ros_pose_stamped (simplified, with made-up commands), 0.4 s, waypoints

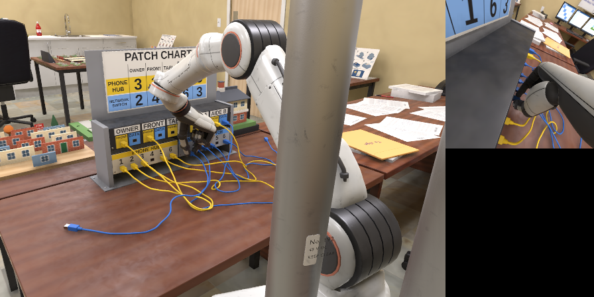R 798 97 75, 22 10 -97, 37 -93 -1, 0, tips 20 52 176, 22 82 178, 9 65 89, -15 62 79, -32 59 72. Base. Camera -304 305 508, 90 -26 -36, -27 -96 2
pose: {position: {x: 0.7983, y: 0.0967, z: 0.0748}, orientation: {x: -0.975, y: -0.185, z: -0.116, w: 0.027}}
gripper: {position: 0.0000}
thumb: {thumb_x: 0.0199, thumb_y: 0.0524, thumb_z: 0.1758}
index: {index_x: 0.0225, index_y: 0.0821, index_z: 0.1778}
middle: {middle_x: 0.0094, middle_y: 0.0645, middle_z: 0.0887}
ring: {ring_x: -0.0145, ring_y: 0.0616, ring_z: 0.0789}
little: {little_x: -0.0316, little_y: 0.0595, little_z: 0.0717}
base: {forward: 0.0000, left: 0.0000, turn_left: 0.000}

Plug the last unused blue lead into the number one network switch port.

pose: {position: {x: 0.7952, y: 0.0961, z: 0.0746}, orientation: {x: -0.975, y: -0.187, z: -0.118, w: 0.027}}
thumb: {thumb_x: 0.0246, thumb_y: 0.0732, thumb_z: 0.1690}
index: {index_x: 0.0259, index_y: 0.0601, index_z: 0.1699}
middle: {middle_x: 0.0094, middle_y: 0.0646, middle_z: 0.0882}
ring: {ring_x: -0.0147, ring_y: 0.0618, ring_z: 0.0786}
little: {little_x: -0.0309, little_y: 0.0594, little_z: 0.0716}
base: {forward: 0.0001, left: 0.0000, turn_left: 0.000}
